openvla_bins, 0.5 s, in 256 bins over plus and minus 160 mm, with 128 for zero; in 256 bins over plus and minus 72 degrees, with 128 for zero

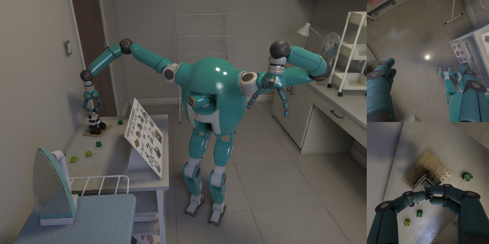R -570 -71 1618, 3 87 48, 84 -28 46, 6, tips 0 -12 129, 12 11 131, -12 10 131. L 344 -53 1031, -9 95 31, -89 -22 40, 126, tips 0 75 145, 12 -74 147, -12 -74 147. Base. Camera 1618, -1 -87 -49

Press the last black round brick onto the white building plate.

125 129 128 128 129 128 0 128 128 128 128 129 128 128 129 129 128 128 128 128 128 128 255 128 128 128 128 128 128 128 128 128 128 128 128
